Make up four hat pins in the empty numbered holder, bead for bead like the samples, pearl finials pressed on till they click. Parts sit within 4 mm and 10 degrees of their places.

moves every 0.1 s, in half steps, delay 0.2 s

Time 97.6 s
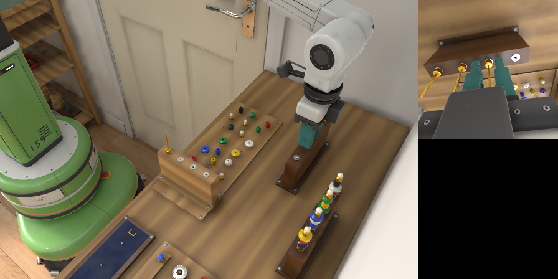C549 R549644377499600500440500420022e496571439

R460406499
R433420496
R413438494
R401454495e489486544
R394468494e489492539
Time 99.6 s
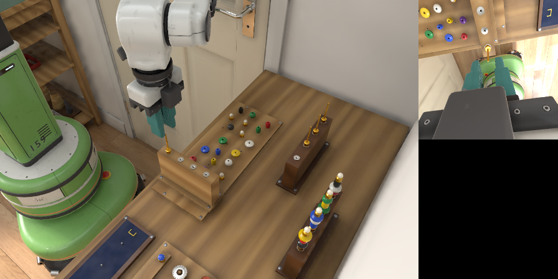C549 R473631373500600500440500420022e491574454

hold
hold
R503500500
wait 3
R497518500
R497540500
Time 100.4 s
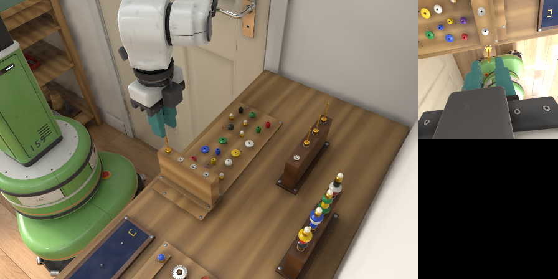C549 R474631373500600500440500420022e491574454

R500560500
R500570500e487528502
R500562500
R500544500
R500522500
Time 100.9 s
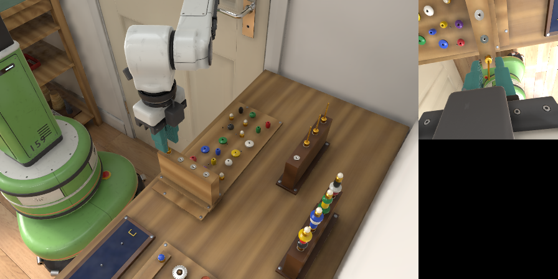C549 R474645373500600500440500420022e488580454

hold
hold
R499498501500500500478
hold
R500500500
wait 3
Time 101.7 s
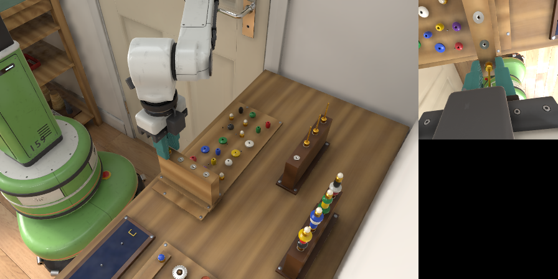C549 R474649373500600500440500420015e487582454

hold
hold
R500476500
R500448500
R500418500
R497398500e522448496
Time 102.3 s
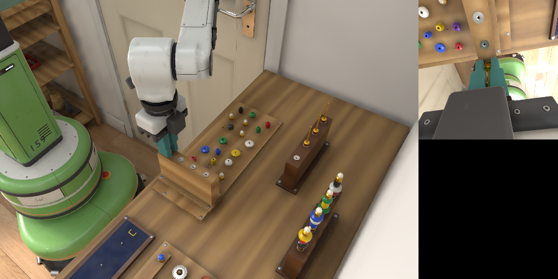C549 R474646373500600500440500420010e488580454

R500388500e525440493
R506390500e522440491
R532406497
R565426495
R593452493
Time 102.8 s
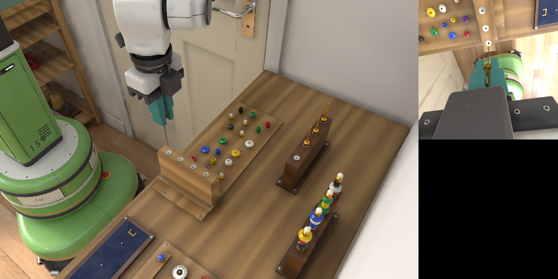C549 R474622373500600500440500420010e493569453

R607476493
R613494493e505480494
R613506493e507484490
R611514491e508490483
R611520491
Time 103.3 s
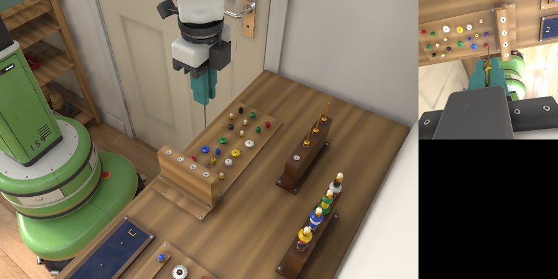C549 R501610371499600500440500420010e495559453

R610528493
R607538493
R600548492
R592556492
R568554494e506514462
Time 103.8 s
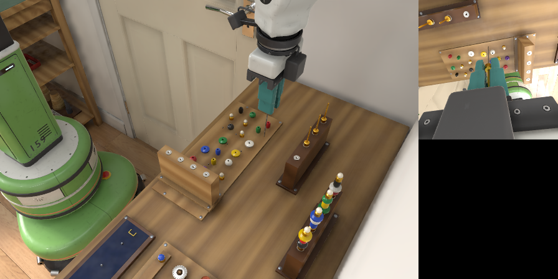C549 R530617369499600500440499420010e497561444

R541544497
R520526499
hold
hold
hold
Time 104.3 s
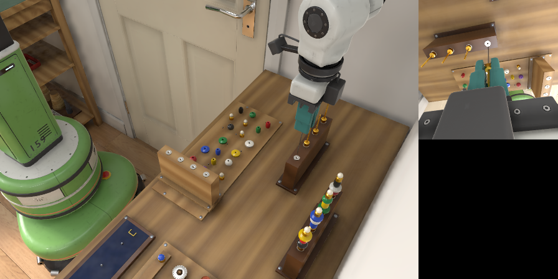C549 R543628368500600500440500420010e498564438

hold
hold
R497500500
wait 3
R500506500
R500512500
R500516500
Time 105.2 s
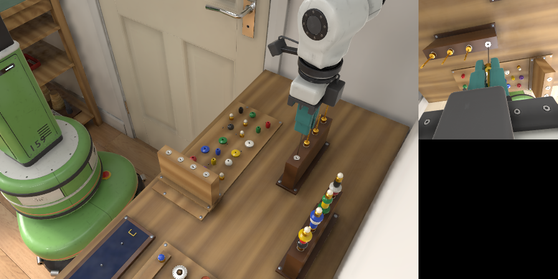C549 R542629368500600500440500420010e498564438

R500518500
R500534500
R500550500
R499566499
R499572499e492530488
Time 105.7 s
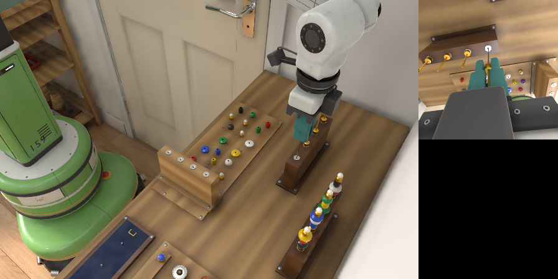C549 R543635368500600500440500420010e497567437

R499564501
R499544501
R500522500
R500506500
hold
